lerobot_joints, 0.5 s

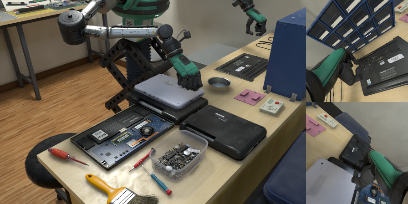R joints 8 73 -13 122 41 -64 52, 464 -337 100, -1 0 -100, 98 -18 -1, 8, tips 17 29 106, 18 60 107, 6 43 73, -10 40 65, -21 39 58. L joints 39 72 -39 117 52 -60 38, 507 291 138, 2 0 -100, -100 9 -2, 6, tips 17 -30 106, 18 -59 106, 6 -43 73, -10 -41 65, -21 -39 59. Torso joints 240. Base. Camera 871 -1137 584, -50 70 -51, 82 57 -2
{"right_j1.pos": 7.6, "right_j2.pos": 72.6, "right_j3.pos": -13.3, "right_j4.pos": 122.5, "right_j5.pos": 40.6, "right_j6.pos": -64.2, "right_j7.pos": 52.1, "right_grip.pos": 8, "right_thumb_x.pos": 17.4, "right_thumb_y.pos": 29.0, "right_thumb_z.pos": 106.0, "right_index_x.pos": 18.3, "right_index_y.pos": 60.3, "right_index_z.pos": 107.0, "right_middle_x.pos": 6.3, "right_middle_y.pos": 43.4, "right_middle_z.pos": 72.7, "right_ring_x.pos": -9.8, "right_ring_y.pos": 40.0, "right_ring_z.pos": 64.9, "right_little_x.pos": -21.1, "right_little_y.pos": 39.1, "right_little_z.pos": 58.3, "left_j1.pos": 39.0, "left_j2.pos": 72.2, "left_j3.pos": -38.8, "left_j4.pos": 117.4, "left_j5.pos": 51.5, "left_j6.pos": -60.2, "left_j7.pos": 38.0, "left_grip.pos": 7, "left_thumb_x.pos": 17.4, "left_thumb_y.pos": -29.9, "left_thumb_z.pos": 105.6, "left_index_x.pos": 18.4, "left_index_y.pos": -59.0, "left_index_z.pos": 106.4, "left_middle_x.pos": 6.1, "left_middle_y.pos": -43.4, "left_middle_z.pos": 73.2, "left_ring_x.pos": -10.0, "left_ring_y.pos": -40.5, "left_ring_z.pos": 64.8, "left_little_x.pos": -21.4, "left_little_y.pos": -39.2, "left_little_z.pos": 58.8, "t1.pos": 240.3, "forward.pos": 0.0, "left.pos": 0.0, "turn_left.pos": 0.0}

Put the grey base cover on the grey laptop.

{"right_j1.pos": 28.4, "right_j2.pos": 48.7, "right_j3.pos": -30.9, "right_j4.pos": 120.1, "right_j5.pos": 25.6, "right_j6.pos": -82.8, "right_j7.pos": 52.2, "right_grip.pos": 6, "right_thumb_x.pos": 17.5, "right_thumb_y.pos": 32.2, "right_thumb_z.pos": 106.4, "right_index_x.pos": 17.7, "right_index_y.pos": 62.0, "right_index_z.pos": 107.9, "right_middle_x.pos": 6.0, "right_middle_y.pos": 43.5, "right_middle_z.pos": 74.1, "right_ring_x.pos": -9.8, "right_ring_y.pos": 40.1, "right_ring_z.pos": 66.7, "right_little_x.pos": -20.6, "right_little_y.pos": 39.1, "right_little_z.pos": 59.3, "left_j1.pos": 43.7, "left_j2.pos": 63.5, "left_j3.pos": -40.5, "left_j4.pos": 106.5, "left_j5.pos": 52.3, "left_j6.pos": -60.6, "left_j7.pos": 28.1, "left_grip.pos": 6, "left_thumb_x.pos": 17.4, "left_thumb_y.pos": -30.9, "left_thumb_z.pos": 106.4, "left_index_x.pos": 18.0, "left_index_y.pos": -62.2, "left_index_z.pos": 107.4, "left_middle_x.pos": 6.1, "left_middle_y.pos": -43.3, "left_middle_z.pos": 74.8, "left_ring_x.pos": -10.0, "left_ring_y.pos": -40.8, "left_ring_z.pos": 65.9, "left_little_x.pos": -20.5, "left_little_y.pos": -39.2, "left_little_z.pos": 59.8, "t1.pos": 240.3, "forward.pos": 0.1, "left.pos": 0.0, "turn_left.pos": 0.0}
